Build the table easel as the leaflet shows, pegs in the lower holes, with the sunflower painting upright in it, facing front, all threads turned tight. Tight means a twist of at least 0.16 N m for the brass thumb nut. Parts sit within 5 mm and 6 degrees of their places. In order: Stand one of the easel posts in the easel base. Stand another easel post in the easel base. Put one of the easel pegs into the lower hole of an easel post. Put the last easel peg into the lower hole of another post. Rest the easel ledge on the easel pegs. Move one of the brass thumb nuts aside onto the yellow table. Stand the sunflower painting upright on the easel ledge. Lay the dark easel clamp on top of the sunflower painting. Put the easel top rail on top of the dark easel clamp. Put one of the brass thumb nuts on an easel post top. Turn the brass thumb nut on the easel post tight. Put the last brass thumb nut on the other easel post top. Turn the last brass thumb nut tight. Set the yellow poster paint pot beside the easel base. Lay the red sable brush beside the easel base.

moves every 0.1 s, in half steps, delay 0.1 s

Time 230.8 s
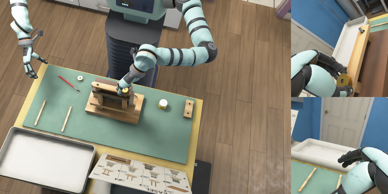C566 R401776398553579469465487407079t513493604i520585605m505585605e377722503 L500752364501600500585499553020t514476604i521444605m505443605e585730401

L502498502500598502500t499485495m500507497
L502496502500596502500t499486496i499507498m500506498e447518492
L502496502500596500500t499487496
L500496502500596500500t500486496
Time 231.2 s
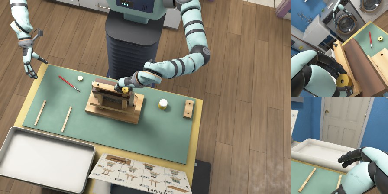C566 R401776398553579469465487407079t513493604i520585605m505585605e377722503 L500752364500600500598500482021t513477604i520444605m505443605e575734399

L500496502500596500500
L502496502500576500500
L503496504498536498500t500487496
L503496504498508498500
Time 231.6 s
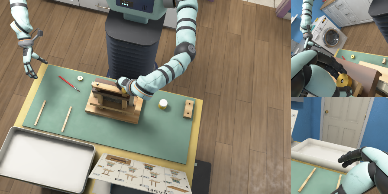C566 R400776398554579469465487407079t513493604i520585605m505585605e377722503 L500752364500600501576501435021t513477604i520444605m505443605e561729399

hold
hold
L503496504500502498500t500493498i499504499m500503499
L503496504500498498500t501500500i500500501m500501500
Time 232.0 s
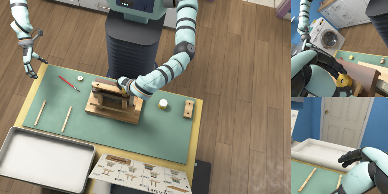C566 R401776398553579469465487407079t513493604i520585605m505585605e377722503 L500752364500600500575500434021t513477604i520444605m505443605e560728399

L503496504500458500500t500501500i500499500m500499500
L503496504500414500500t500501500i500498500m500498500
L507496503500394500500t500501500i500498499m500497500
L507496503498390502500t501502500i500497500m500497500
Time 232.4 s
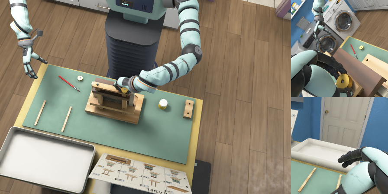C566 R401776398554579469465487407079t513493604i520585605m505585605e377722503 L500752364502600501598498481026t512479604i520442605m505441605e575733399

L503498504498390502500t500505500i500495500m500496500e563500510
L500498502498390502500
L498498502498390502500
L498496502500392502500
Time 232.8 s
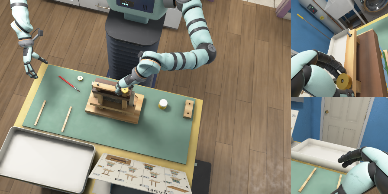C566 R401776398553579469465487407079t513493604i520585605m505585605e377722503 L500752364501600500580499560034t512483604i521437605m505437605e585728401

L500496502500392500500
L502496502498390500500e448444494
L502496502498390500500
L502496502500390500500
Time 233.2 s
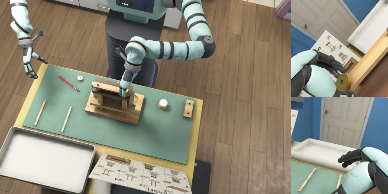C566 R401776398553579469465487407079t513493604i520585605m505585605e377722502 L500752364500600501499499600035t512484604i521437605m505437605e576715400

L502496502500390498500
L502496502500396498500t500497500i499503500m500503500
L503494504498432498500t500495500i499506500m500505500
L503494504
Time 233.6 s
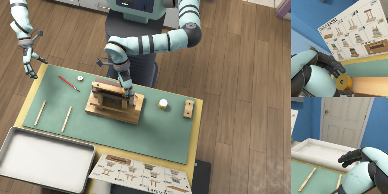C566 R400776398554579469465487407079t513493604i520585605m505585605e377722502 L499752364500600500443500582031t512482604i520439605m505439605e559702404

L505496503502530500500t500496500i500505500m500505500
L505498503502576500500t500496500i500504500m500505500
L505498503500594502500t500501500i500501500m500501500
L505498503500598502500t501491498i500505498m500504498
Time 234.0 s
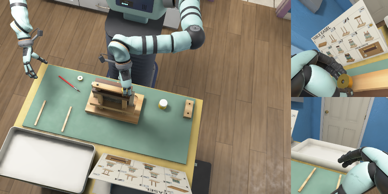C566 R401776398553579469465487407079t513493604i520585605m505585605e377722502 L500752364500600501493499600024t513480605i520443606m505443606e570710401

L502498502500600500500t501481494i499510497m500507496
L500498502500600500500t502476492i499512496m500509496e561578500
L500498502500600502500t501478492m500509496
L502498502502600502500i498514496m500509497
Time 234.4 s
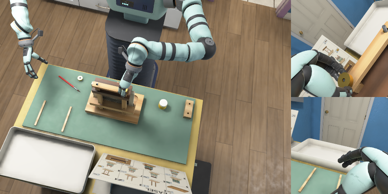C566 R401776398554579469465487407079t513493604i520585605m505585605e377722502 L500752364501600500556499583020t513476604i521443605m505445604e583725401

L503496504502598502500t502480493
L503496504500598502500t502481494
L502498502500600502500t502483495i498513497m500508498
L503498504500600502500t502485495i498511497m500506498
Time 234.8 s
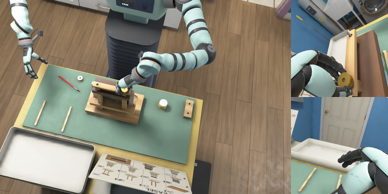C566 R401776398553579469465487407079t513493604i520585605m505585605e377722503 L500752364501600501597499523020t513476604i520443605m505446604e582733400

L503496504500598500500t501486496i499509497m500505498
L503496504500592500500t501490497i499507498m500504498
L503496505498560500500t500497499i500503499m500502499
L503496505498518500500t499500500i500500501m500499500
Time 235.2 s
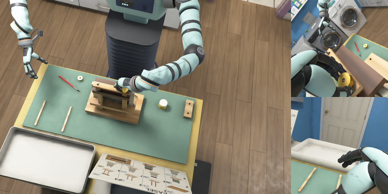C566 R400776398554579469465487407079t513493604i520585605m505585605e377722503 L499752364500600500592500461022t514478604i520443605m505446604e570732399

L505496505500466498500t499501500i500499500
L507498505500424498500t499501500i500498500m500498500
L505498503498406498500t500501500i500497500m500498500e559510509
L502498502498402500500t500504500i500494500m500495500
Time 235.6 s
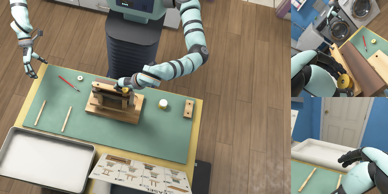C566 R401776398553579469465487407079t513493604i520585605m505585605e377722503 L500752364501600500600499506026t513480604i520441606m505442605e580733400

L500498502500402502500t500505500m500494500
L500498502500402500500t500504500i500497499
L500496502498402500500
L500496502498402500500m501500500
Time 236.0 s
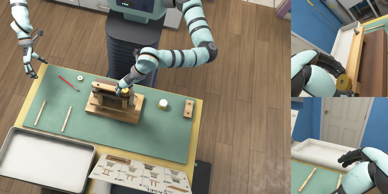C566 R401776398553579469465487407079t513493604i520585605m505585605e377722502 L500752364501600501569499572035t512484604i520437605m505437605e585725401

L502496502498402500500e462452495
L502496502498402500500
L500496502500402500500i500501500
L502496502500402500500
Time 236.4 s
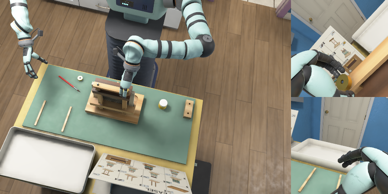C566 R401776398553579469465487407079t513493604i520585605m505585605e377722502 L500752364500600501502499600035t513484604i520437605m506437605e574713400

L502496502500404498500
L502496502500410498500
L503494504500442498500
hold
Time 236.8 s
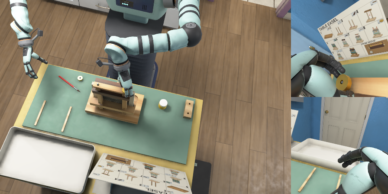C566 R400776398553579469465487407079t513493604i520585605m505585605e377722502 L499752364500600500444500583035t513484604i520438605m506437605e559702404

hold
L504498501500500500500
hold
hold
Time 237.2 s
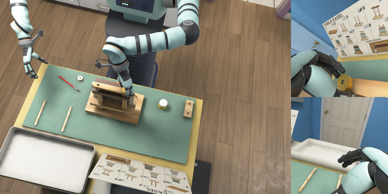C566 R401776398553579469465487407079t513493604i520585605m505585605e377722502 L500752364500600500443500582035t513484604i520438605m506437605e558701404

hold
L505496503t500498500i500502500m500502500
Lt500496500i500504500m500504500
Lt500496500
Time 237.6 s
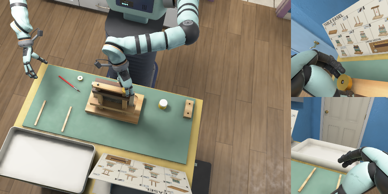C566 R400776398553579469465487407079t513493604i520585605m505585605e377722502 L500751364500600500443500582030t513482604i520440605m506440605e559701404

L502498502t500496500i500504500m500504500
Lt500496500i500503500m500504500
Li500504500m500504500
Lt500499500
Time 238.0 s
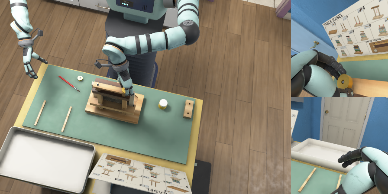C566 R401776398553579469465487407079t513493604i520585605m505585605e377722502 L500752364500600500443500582024t513480604i520443605m506443605e558701404

Lt501492498m499503499
Lt502481494i499506498m499507497
Lt503474491i498510497m499511496
Lt502477492m500511496
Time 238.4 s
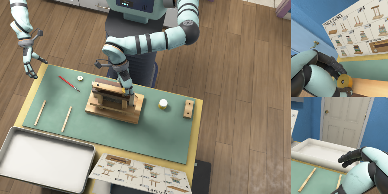C566 R401776398553579469465487407079t513493604i520585605m505585605e377722502 L500752364500600500443500582020t513477604i520444605m505444605e558701404

Lt502477492i498512496m500512495
L503496504500502500500t502478492
L505496503500514500500t502480493i499511497m500511496
L504496501500524500500t502482494i499509497m500510496
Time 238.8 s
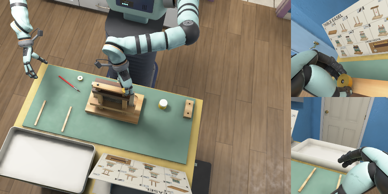C566 R400776398553579469465487407079t513493604i520585605m505585605e377722502 L500752364501600501447500585020t513477604i520444605m505444605e560702403

L504496501500516500500t501483495i499508498m500509497
Lt499484495m499508497
Lt498485496i498507498m499507498
Lt498486496
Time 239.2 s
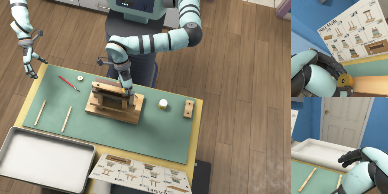C566 R401776398553579469465487407079t513493604i520585605m505585605e377722502 L500752364501600501453500588020t514477604i520444605m505445605e562703403

L502498502498508500500t498487497m500506498
L502498502500548502500
L503498504502580502500i500507499e568564484
L507498503500558500500t497487496
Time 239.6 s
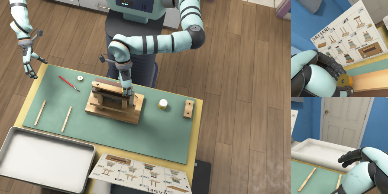C566 R400776398554579469465487407079t513493604i520585605m505585605e377722502 L500752364501600501483499599021t515477604i519443605m504445605e570710401

L506498501498522500500
Lt494489496i499508498m501505498
Lt493490497i499507498
hold
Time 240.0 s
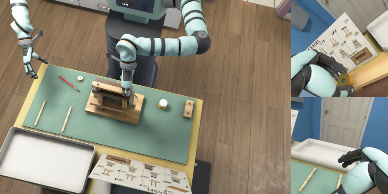C566 R400776398554579469465487407079t513493604i520585605m505585605e377722503 L500752364501600500492500600021t516477604i520443605m505445605e572712401

Lt493489497
L503498504500514502500t494487496i499507498m500506498
L503498504500536502500t494486496
L503496504500538500500
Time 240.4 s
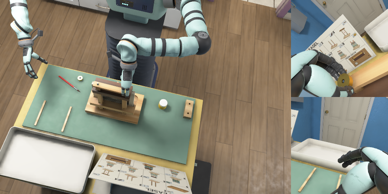C566 R401776398553579469465487407079t513493604i520585605m505585605e377722502 L500752364500600500504500600021t515478604i520444605m505445605e575714400

L502496502500520500500t493486496
hold
L503498504500502500500
hold
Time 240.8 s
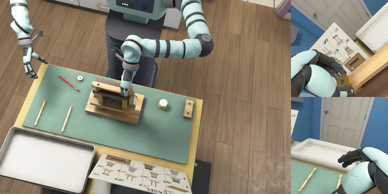C566 R400776398554579469465487407079t513493604i520585605m505585605e377722503 L500752364501600500513500599021t514477604i520444605m505444605e577716400

L505498503500510500500t493487496m501507497
L504498501500524500500
L504498501500526502500
L505496503500514502500
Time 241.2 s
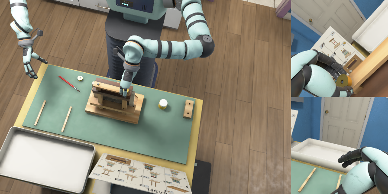C566 R401776398553579469465487407079t513493604i520585605m505585605e377722502 L500752364500600500526500597021t511477604i520444605m506444605e579718400

hold
L500496502
hold
Lt498488496m500507498
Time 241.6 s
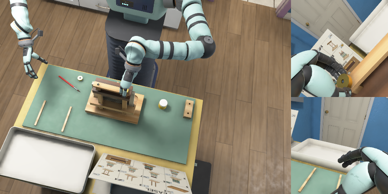C566 R401776398553579469465487407079t513493604i520585605m505585605e377722503 L500752364500600500527500596021t510477604i520444605m506444605e579719400

Lt498489497i499506498m500506498
Lt499495499i500503499m500503499
Lt499500500i500499500m500499500
Lt500501500
Lt500501500i500498500m500498500
Lt500502500i500498500m500498500
Lt500504500i500496500m500496500
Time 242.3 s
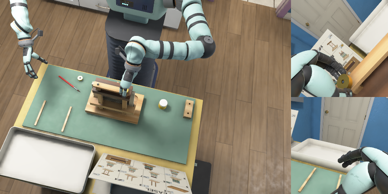C566 R401776398553579469465487407079t513493604i520585605m505585605e377722503 L500751364500600500527500596025t511479604i520442605m505442605e580719400

Lt501505500i500496500m500494500
Lm500496500
Lm500498500
Lt501501500
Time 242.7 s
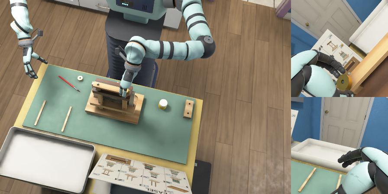C566 R401776398553579469465487407079t513493604i520585605m505585605e377722502 L500751364500600500527500596034t512484604i520438605m506437605e580719400

L503486504
L503468504
L502458502
L502458502
L502472502
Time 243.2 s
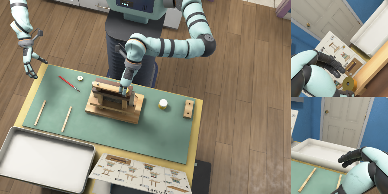C566 R401776398553579469465487407079t513493604i520585605m505585605e377722502 L500745364500600500527500596034t512484604i520438605m506437605e579714401

L502486502
hold
hold
R520512508502496508500t500501500i500498500m500499500 L527502501499498506500
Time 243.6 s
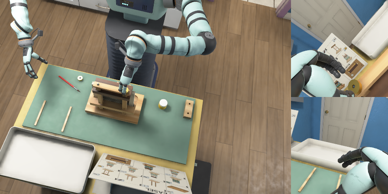C566 R401776398553579469465487407079t513493604i520585605m505585605e377722502 L500743364500600500527500596034t512484604i520438605m506437605e579713401

R536530515503490518500t500507500i500493500m500493500 L553506502500498512500
R553542520507484523500t500512500i500488500m500488500 L580508501500496518500
R562552524509480527500t500511500i500488500m500488500 L596512499498494523500
R564554524508480529500t500510500i500490500m500489500 L602518500499494527500
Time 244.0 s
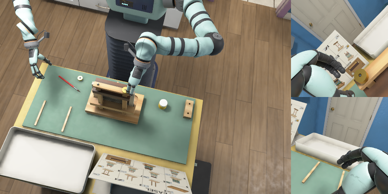C566 R408785401545586477475487404062t513502605i520576605m505577605e377725500 L512745363489599500524503597034t512484604i520438605m506437605e597719406

R560552525508482529500t500504500i500495500m500495500 L602524498501494526500
R551546522507484525500i500500499m500499500 L591526498500494522500
R547540519506484521500t500506500i500498500m500498500 L580526501500496518500
R549546521507484523500t500501500i500499500 L567526501501496516500
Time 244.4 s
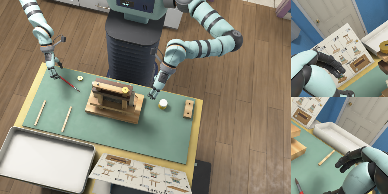C566 R420796406529595487491489401050t513507605i520570605m505570605e377734496 L532750362471596498519508598034t512484604i520438605m506437605e618725418

R556554524507482527500t500503500i500497501 L563528500501496516500
R560556525510480529500t501511499i500493500m500493499 L571536498500496518500
R560554525510480529500t500501500i500499500m501500500 L583546498500494520500
R549544521507484523500t500499500i500501500m500501500 L588552501500494522500
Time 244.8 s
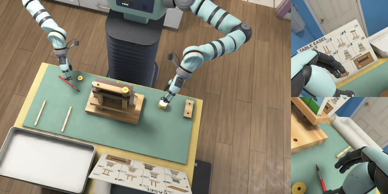C566 R431809411511599496506495400038t513514605i520565605m505566605e379746489 L547758362459591497515510598034t512484604i520438605m506437605e630726432

R538532515503490518500i500504500 L586556501498494523500
R520516510502494510500 L582556500498494521500
Rt500498500 L571554500500496520500
L555542501501496516500
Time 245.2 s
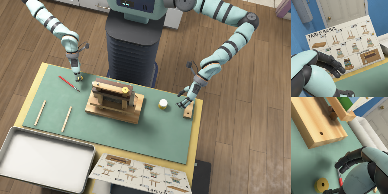C566 R438815413500600499513499401044t513511605i520568605m505568605e381752485 L565770361445583495509512599034t512484604i520438605m506437605e637725444

L541528500500496510500
L520514500
L506502501
hold
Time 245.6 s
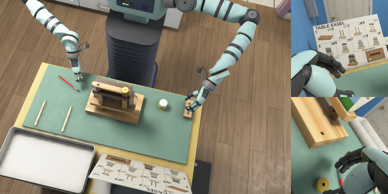C566 R438815413500600499513499401045t513510605i520568605m505568605e381752485 L572776360439579494507512599034t512484604i520438605m506437605e638726446

hold
hold
hold
R498498502 L496496503
R496498503
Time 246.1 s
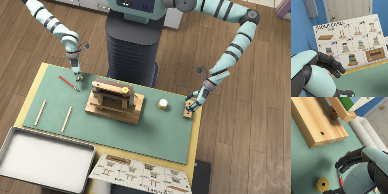C566 R438815413500600499513499401045t513510605i520568605m505568605e381752485 L572776360439579494507512599034t512484604i520438605m506437605e638725446

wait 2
R500498502
hold
R500506502
R501520504
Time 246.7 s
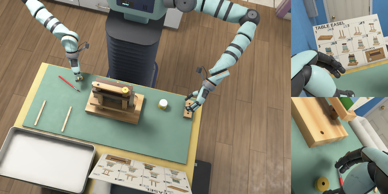C566 R438816413500600499513499401045t513510605i520569605m505568605e381752486 L572776360439579494507512599034t512484604i520438605m506437605e638725446

R501528504
R501528504
R500526502t500505500i500495500m500495500e505512497
R500524502
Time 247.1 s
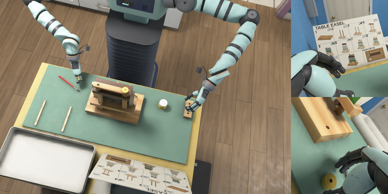C566 R438823414500600499513499401044t513511605i520568605m505567605e383756486 L572776360439579494507512599034t512484604i520438605m506437605e638725446

R500516502t500505500i500495500m500495500
R501506504t500505500i500495500m500495500
Rt500505500i500495500m500495500
Ri500495500m500495500
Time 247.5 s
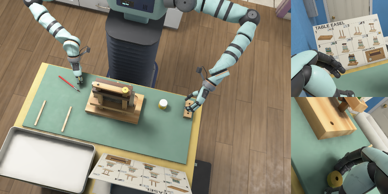C566 R438825414500600499513499401031t513517605i520561605m505561605e383757486 L572776360439579494507512599034t512484604i520438605m506437605e638725446

Rt500505500i500495500m500495500
Rt500505500i500495500m500495500
Rt500505500i500495500m500495500
Rt500501500i500494500m500501500
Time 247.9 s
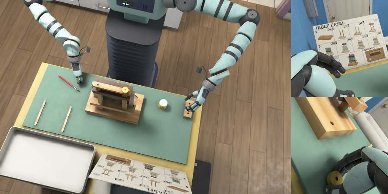C566 R438825414500600499513499401023t513521605i520556606m505557606e383757486 L572776360439579494507512599034t512484604i520438605m506437605e638725446

Rt500505499i500498499m500498499
Rt501511497i499496498m500495498
Rt501514496i499496498m500494498
Rt501511497
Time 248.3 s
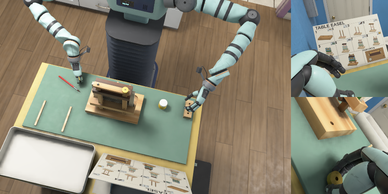C566 R438825414500600499513499401021t513522604i520556605m505556605e383757486 L572776360439579494507512599034t512484604i520438605m506437605e638725446

Rt501511497i499494499
hold
R500490500
R500478500
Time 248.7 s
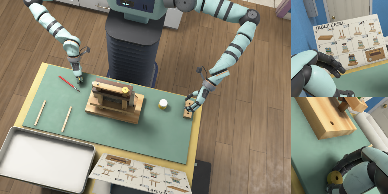C566 R438825414500600499513499401021t513522604i520556606m505556605e383757486 L572776360439579494507512599034t512484604i520438605m506437605e638725446

R498470502
R498468502
R500476502
R500488502
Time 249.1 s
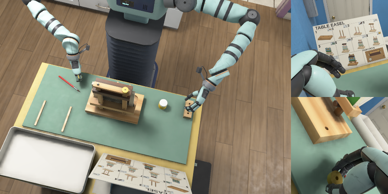C566 R438819414500600499513499401021t513522604i520556606m505556605e382754485 L572776360439579494507512599034t512484604i520438605m506437605e638725446

hold
hold
R504476497500496500500
R508450490500490500500
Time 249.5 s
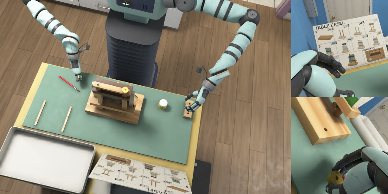C566 R438817413500600499515499401021t513522604i520556606m505556605e382752485 L572776360439579494507512599034t512484604i520438605m506437605e638725446

R515428483500484500500
R518412480500480500500
R518404478500478500500t501512497i499494498m500494498
R520400478500478500500t501513497i499493498m500493498
